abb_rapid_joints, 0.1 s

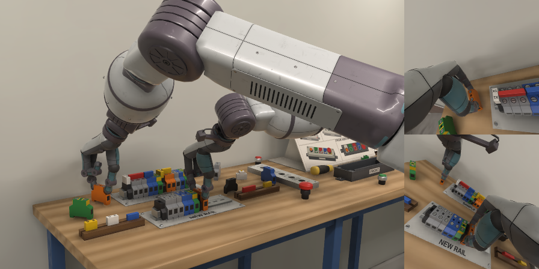R joints 125 -2 -92 82 51 -82 81, 772 310 57, 4 -2 -100, 99 12 4, 20, tips 21 29 153, 23 81 155, 9 56 78. L joints -23 136 28 76 83 -39 69, 931 535 51, 3 2 -100, -86 -51 -3, 19, tips 21 -29 153, 23 -81 154, 9 -54 84. Torso joints 290. Camera -262 860 451, 86 -46 -20, -47 -88 2
T_ROB_R: MoveAbsJ [124.9,-2.4,-91.8,82.2,50.5,-82.2,80.7], vmax, fine, tool0;
T_ROB_R: g_MoveTo 19.6;
T_ROB_R: Set_thumb [21.1,28.7,153.0];
T_ROB_R: Set_index [23.0,81.3,154.9];
T_ROB_R: Set_middle [9.0,56.2,78.3];
T_ROB_L: MoveAbsJ [-22.6,135.7,28.3,75.9,83.4,-38.7,68.9], vmax, fine, tool0;
T_ROB_L: g_MoveTo 18.5;
T_ROB_L: Set_thumb [21.3,-28.8,152.9];
T_ROB_L: Set_index [23.1,-81.2,154.4];
T_ROB_L: Set_middle [8.8,-54.3,84.0];
Set_torso [290.4];

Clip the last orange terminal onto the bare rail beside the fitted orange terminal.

T_ROB_R: MoveAbsJ [124.7,-2.4,-91.8,82.1,50.5,-82.1,80.7], vmax, fine, tool0;
T_ROB_R: g_MoveTo 17.5;
T_ROB_R: Set_thumb [21.2,27.7,153.0];
T_ROB_R: Set_index [23.0,82.3,154.9];
T_ROB_R: Set_middle [9.0,56.2,78.2];
T_ROB_L: MoveAbsJ [-22.7,135.7,28.3,75.9,83.4,-38.6,69.0], vmax, fine, tool0;
T_ROB_L: g_MoveTo 3.7;
T_ROB_L: Set_thumb [23.3,-46.5,148.9];
T_ROB_L: Set_index [25.7,-64.6,149.9];
T_ROB_L: Set_middle [8.8,-54.1,81.0];
